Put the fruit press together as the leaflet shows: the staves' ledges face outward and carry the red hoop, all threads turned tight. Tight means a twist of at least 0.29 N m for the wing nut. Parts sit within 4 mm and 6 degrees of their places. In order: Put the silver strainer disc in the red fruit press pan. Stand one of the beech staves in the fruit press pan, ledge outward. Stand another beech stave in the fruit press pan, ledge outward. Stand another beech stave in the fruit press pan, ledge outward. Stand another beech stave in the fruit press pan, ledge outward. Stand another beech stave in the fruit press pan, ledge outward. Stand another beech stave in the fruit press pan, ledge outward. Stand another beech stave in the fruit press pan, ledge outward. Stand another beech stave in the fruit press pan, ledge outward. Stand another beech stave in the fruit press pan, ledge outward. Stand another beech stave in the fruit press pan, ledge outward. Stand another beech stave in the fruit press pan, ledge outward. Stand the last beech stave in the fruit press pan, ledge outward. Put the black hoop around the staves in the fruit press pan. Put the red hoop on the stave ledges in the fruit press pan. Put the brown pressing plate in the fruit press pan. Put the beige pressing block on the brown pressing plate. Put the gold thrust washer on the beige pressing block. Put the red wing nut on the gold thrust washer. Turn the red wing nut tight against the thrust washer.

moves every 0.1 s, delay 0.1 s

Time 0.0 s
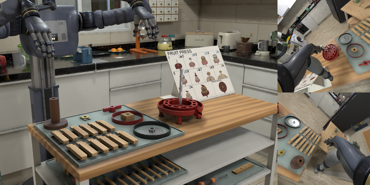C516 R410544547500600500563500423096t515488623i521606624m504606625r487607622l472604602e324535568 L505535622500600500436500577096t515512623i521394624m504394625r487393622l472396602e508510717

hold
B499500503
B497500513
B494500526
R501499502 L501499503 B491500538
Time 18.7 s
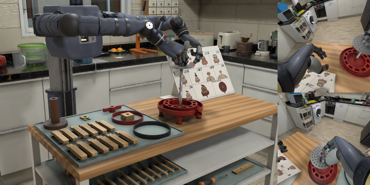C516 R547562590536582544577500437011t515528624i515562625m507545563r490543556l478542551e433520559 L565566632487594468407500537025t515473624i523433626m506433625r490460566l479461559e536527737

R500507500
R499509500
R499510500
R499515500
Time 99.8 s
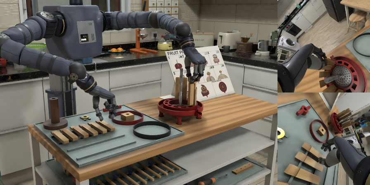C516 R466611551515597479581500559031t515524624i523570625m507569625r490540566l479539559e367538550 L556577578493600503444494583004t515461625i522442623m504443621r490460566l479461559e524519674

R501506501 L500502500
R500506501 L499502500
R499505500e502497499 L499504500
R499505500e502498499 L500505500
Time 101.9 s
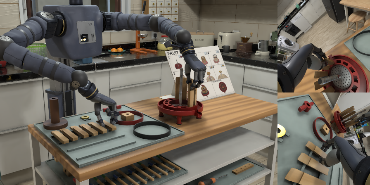C516 R468618552515597479581500559025t515526624i523567625m507566625r490540566l479539559e370540550 L557585578492600501444495583005t515462625i522443623m504443621r490460566l479461559e525524674

Rt500503500i500495500m500495500 Lt500502499i500496500m500496500
Rt500499500i500495500m499499500 Lt500504499i500495500m500495500
Lt500512499i501491501m501491502
Rt501506499i500498499m499496498 Lt500510500i501493502m501493503
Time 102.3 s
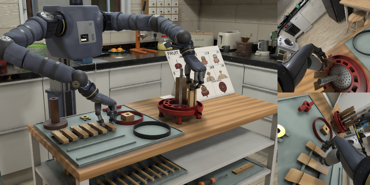C516 R468618552515597479581500559020t515527624i523562626m507562626r490540566l479539559e370540550 L557585578492600501444495583011t515464625i522438623m504439621r490460566l479461559e525524674

Rt501513497i500497498m500493497r500500497l501501498 Lt500507500i501497502m502496503
Rt502517496i499495498m500492497 Lt500502500i501501501
R500499500i499494498l501500497 L500499500i501501500
R500495500r500500497l501500497 L500496500
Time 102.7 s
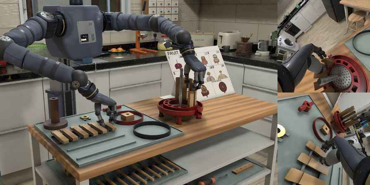C516 R468618552515597479581500559018t515528624i524561625m506561625r490540564l479539558e370540550 L557585578492600501444495583026t515474624i523433625m506433625r490460566l479461559e525524674

R500489500t501514496i499493498 L500491500
R502479500502502500500r500500497l500500498 L500481501
R506469500506504500500r500500497l500500498 L500471501
R513462499513509502500 L500461500500501500500e499478501
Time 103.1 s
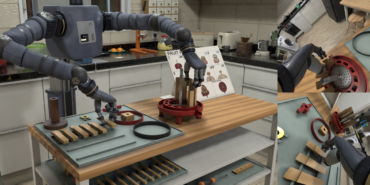C516 R468613552515597480582499558018t515529624i524561625m506561625r490540561l479539555e369539550 L557581578492600501444495583026t515474624i524433625m506433625r490460566l479461559e525522674

R519458498519514503500m500492497r500501497l500501498 L498455499
R523457497524516503500 L492455497498505498500
R526459497526517504500 L484461495496510495500
R531462497526518504500m499492497r500501499l500501499 L475469492494516491500
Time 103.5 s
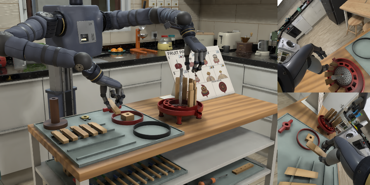C516 R475595552510599504591489540017t515529624i524561625m507561625r490540558l478540553e373536549 L555563577494600500447497585026t515474624i524433625m506433625r490460566l479461559e525512676

R535467498526518504500e530497496 L467477489491521488500
R539472498526518503500 L463481488490524487500e506492514
R541474498526518503500r500501499l500501499 L462482487490525487500e504494510
R541476498526518504500 L462482487490525488500e503498507
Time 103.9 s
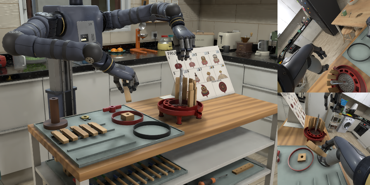C516 R490580552511591541598485508017t515529624i524561625m506561625r490541557l478541552e385535547 L542552572509599488475514596026t515474624i524433625m506433625r490460566l479461559e527507682

R541477498526518504500 L462483487490524488500e503503506
R540478498525518503500 L465484488490523488500e502504502
R536480499522516503500 L468488489491521489500e501506500
R525485500516511502500 L476497490493516492500e500508496
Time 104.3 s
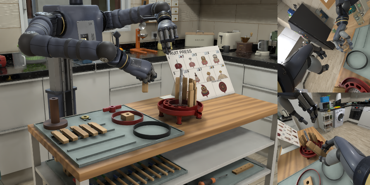C516 R509569552521569569597493477017t515529624i524561625m506561625r490542556l478542551e399536548 L527544566519593468515530594026t515474624i524433625m506433625r490460566l479461559e529507684

R515491500509507501500 L484507490496510496500
R506496499504504500500 L491515491498504498500
R502499500 L495519493
L498516495500500500500
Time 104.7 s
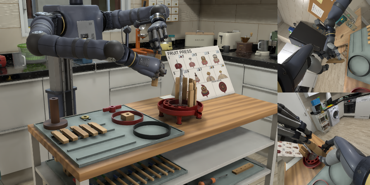C516 R517564552528558577594500465017t515529624i524561625m506561625r490542556l478542551e405536549 L519545561521588458533534588026t515474624i524433625m506433625r490460566l479461559e528511681

L499510497
L500506499
hold
hold
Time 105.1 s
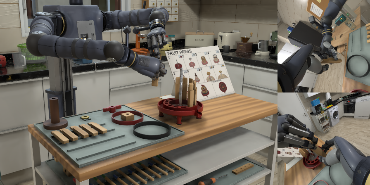C516 R517564552529558577594500465017t515529624i524561625m506561625r490542556l478542551e405536549 L518551560521588458533534588026t515474624i524433625m506433625r490460566l479461559e528514680

L499499500
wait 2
Lt500494500i498503500m498503500
Li498506499m499506498
Lt500494500i499506498
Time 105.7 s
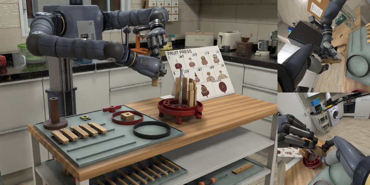C516 R517564552529558577594500465017t515529624i524561625m506561625r490542556l478542551e405536549 L518551560521588458533534588022t515472624i523434625m505434625r490460566l479461559e528514680

Lt500494500i500506498m499506497
Lt501493500i500506498m499506497
Lt501493500m500505498
Lt501492499i499504499m500505498
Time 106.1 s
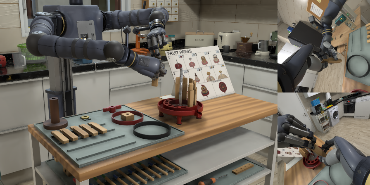C516 R517564552529558577594500465017t515529624i524561625m506561625r490542556l478542551e405536549 L518551560521588458533534588007t516464624i522442623m504442621r490460566l479461559e528514680

Lt501490498i499504499m500505498
Lt501488497i499504499m500505498
Lt501488496i499505498
Lt500487496
Lt500486495
Rt500510497i499495498m500494497r500501500
R500498500t500503499i500498499m500498499 L500499500
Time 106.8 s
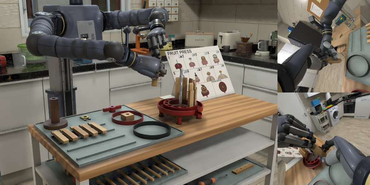C516 R517564552529558577594500465017t515529624i524561625m506561626r490542556l478542551e405536549 L518551560521588458533534588004t515461625i521443623m504443621r490460566l479461559e528514680

Rt500499500i500501500m500501500r500499500 L500498500
R500497501t500498500i500502500m500502500r500499500 L500497500
Rt500497500i500504500m500504500
R499498499t500496500i500504500m500504500
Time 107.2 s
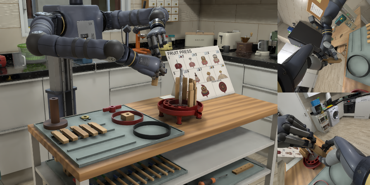C516 R517563552529558577594500465021t515527624i524563625m506563626r490542556l478542551e405536549 L518550560521588458533534588004t515461625i521443623m504443621r490460566l479461559e528514680

R498497496i500506500m500506500r500500503l501498503
R495493489t500499500i500504500r500499503l500499503 L501499501
R489490485498498500500r500499507l501498506 L504498501502499500500
R478490485493495499500l500499504 L512495503505495499500
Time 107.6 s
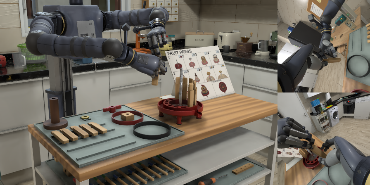C516 R515561549528558576594500465030t515524624i524569625m506569625r490541559l478541553e404535549 L519550560521588458533534588003t515461625i521442623m504443621r490460566l479461559e528513680

R466491488488490498500 L520493504509490499500
R453493494482486497500r500500502l500500502 L528491506512487499500
R445496499478483497500r500500502 L533490507514485498500
R443498501476481497500l500500502e457489498 L535493507515484497500
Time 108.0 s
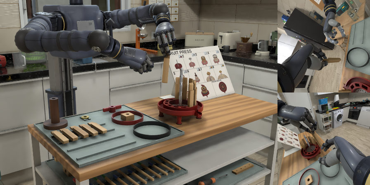C516 R498559545519573566598491482030t515524624i524569625m506569625r490540564l478540558e395533547 L529547562527593475519520596003t515461625i521442623m504443621r490460566l479461559e525509677

R444500502476480497500r500500502e459488500 L535497507515484497500
R451511502476480497500 L533502507514485498500
R459525502476481497500l501500501 L528509507512488498500
R467539503476481497500 L518518505507492498500
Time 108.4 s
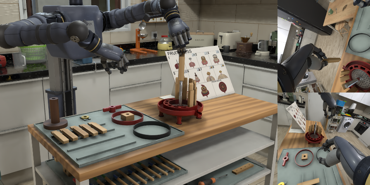C516 R475562544508592539598486515030t515524624i524569625m506569625r490540566l478540559e377529547 L544547566533594503496498600003t515461625i521442623m504443621r490460566l479461559e518505668

R474548503476481497500 L509527505503496499500
R477553504476481497500 L504532505
R478553504477482497500 L501533505
R482548503481485498500 L500534505
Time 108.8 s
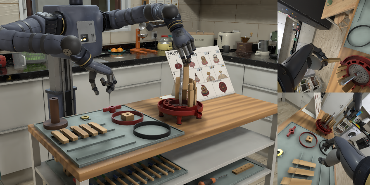C516 R463584544506600505588493546030t515524624i524569625m506569625r491540566l479539560e366531550 L548559568533594509491493599003t515461625i521442623m504443621r490460566l479461559e518509666

R486543502487489499500e492504503 L499532505
R493537501493494499500e499504501 L499528508
R498532500 L499524510
R500525501 L499518511
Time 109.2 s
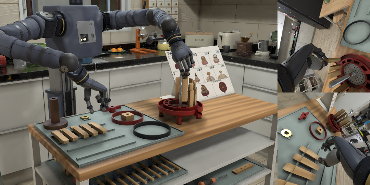C516 R459604544508599489581500558030t515524624i524569625m506569625r491540566l479539560e363535551 L547573572534594509491494599003t515461625i521442623m504443621r490460566l479461559e522516670

R500518501 L499512509
R500509500 L499505506501500500500
R499504500 L499501502
L499500500
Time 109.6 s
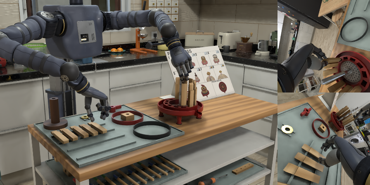C516 R459609544508599489581500558030t515524624i524569625m506569625r491540566l479539560e364536551 L547576575534594510491493599003t515461625i521442623m504443621r490460566l479461559e524517673

hold
hold
hold
hold
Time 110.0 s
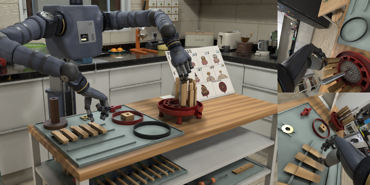C516 R458609544508599489581500558030t515524624i524569625m506569625r491540566l479539560e364536551 L547576574534594510491493599003t515461625i521442623m504443621r490460566l479461559e523517672

hold
R500501500 L500500500500501500500
R501502500 L501501500500502500500
R501504501 L502503501500503500500
R501505502499500500500 L502504501500503500500
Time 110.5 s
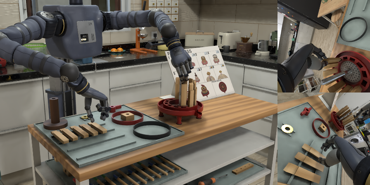C516 R459609544508599489581500558030t515524624i524569625m506569625r491540566l479539560e364537551 L547577574534594509493493600003t515461625i521442623m504443621r490460566l479461559e524517672

R501505502 L501504501
R501505502 L500505501
R501506501 L500506500
R501506501 L500506500
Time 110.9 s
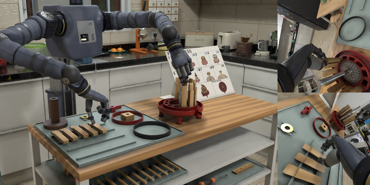C516 R459612545508599488581500558030t515524624i524569625m506569625r491540566l479539560e365537551 L548579575534594508495493600003t515461625i521442623m504443621r490460566l479461559e524518673

R501505500 L500505500
R500505500 L500505501
R500505500 L500505501
R500505501 L500505500
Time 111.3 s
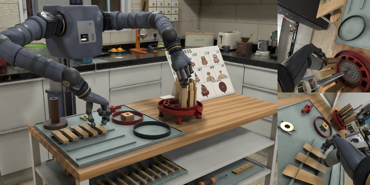C516 R459614545508599488581500558030t515524624i524569625m506569625r491540566l479539560e366539551 L548582575534594509495493600003t515461625i521442623m504443621r490460566l479461559e524520673

R501505501 L500505500
R501505501 L500506500
R502505501 L500506500
R502504502 L500505500
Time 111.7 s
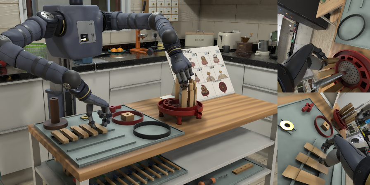C516 R460617545508599488581500558030t515524624i524569625m506569625r491540566l479539560e367540551 L548584575534594509495493600003t515461625i521442623m504443621r490460566l479461559e524521673

R501502502
R500501501 L500501501
hold
hold
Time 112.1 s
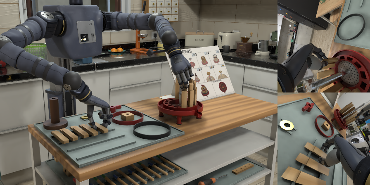C516 R460618546508599488581500558030t515524624i524569625m506569625r491540566l479539560e367540551 L548585575534594508495493600003t515461625i521443623m504443621r490460566l479461559e524522672

L500501500
hold
Rt500504500i500496500m500495500 Lt499496499i500504499m500503499
Lt500499500i500501500m500501500
Rt500504500i500496500m500495500 Lt500501500i500499500m500499500
Rt500504500i500495500m500494500 Lt500501499i500497500m500497500
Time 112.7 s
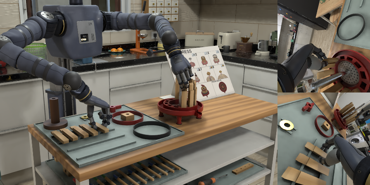C516 R460618546508599488581500558024t515527624i524566625m506565626r491540566l479539560e367540551 L548585575534594508495493600005t515463625i521443623m504443621r490460566l479461559e524522672

Rt500504500m500495500 Lt500502499i500496500m500496500
Rt500499500i500495500m500499499 Lt500504499i500496500m500496500
Rt500501500i500499500m500498499 Lt500511500i501492501m501492502
R500500500t500507498i499498499m500496498r500500499l500500499 Li502493502m502493503
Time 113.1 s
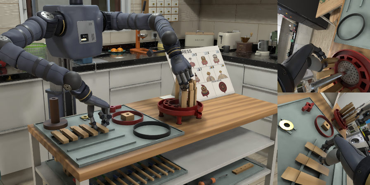C516 R460618546508599488581500558020t515527625i524562626m506563626r491540566l479539560e367540551 L548585575534594509495493600012t515466624i521438623m504439621r490460566l479461559e524522672

Rt501514497i499497499m500493498r500500497l500500497 L500500500t500507500i502496502m502496503
Rt501516495i499494498m499492497 Lt500502500i502500501
R500499500t501515496r500500497 L500499500i501501501m501500501
R500495500i499493498r499500497l501500498 L500496500
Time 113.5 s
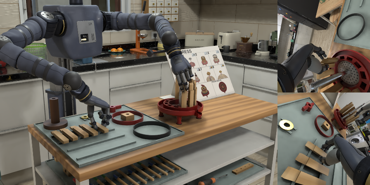C516 R460618546508599488581500558018t516530624i524562625m506562625r491540564l479540557e367540551 L548585575534594509495493600026t515474624i523433625m506433625r490460566l479461559e524522672

R501489500m500492497l501501498 L500491500
R502479501503502500500r500500497l501501498 L500482501
R504469502507504501500r500500497l500500498 L500473501
R511462504513509502500e504490497 L500464501e500480503
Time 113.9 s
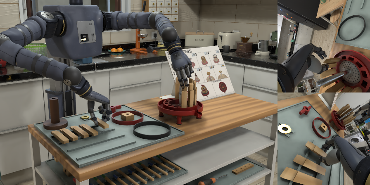C516 R461611546508599491583499556017t516530624i524562625m506562625r490540561l479540555e366539551 L548580575534594508495493600026t515474624i523433626m506433625r490460566l479461559e524520673

R517459506519513503500r500501497l500500498 L499459500e498476503
R520458507524516503500 L495459501498502501500
R522459508526517504500 L488461502496504501500
R527463510526518504500t500514496r500501498l500501498 L477467504493506501500
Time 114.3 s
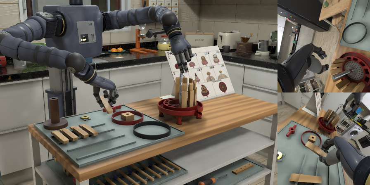C516 R468593549505598520592488536017t516530624i524562625m506562625r490541558l479540553e369536549 L546562575534594506497495600026t515474624i523433626m506433625r490460566l479461559e524511675

R531468513526518504500 L466474505491509502500
R533472515527518503500 L461479506489511502500e511492525
R535475516527518503500r499502499 L459480505488512502500e510494525
R536477516526518504500 L457481505487512503500e509497523
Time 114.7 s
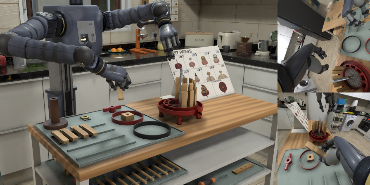C516 R482579556510583555599485504017t515530624i524562625m506562625r490542556l478541551e377536548 L531551576532594487511510599026t515474624i523433626m506433625r490460566l479461559e528506684

R536477516526518504500 L457482505488512503500e507500518
R535478516525518503500 L460483505488512502500e506502515
R531480516522516503500 L463487504489511502500e505504512
R522485512516511502500 L472497501492508502500
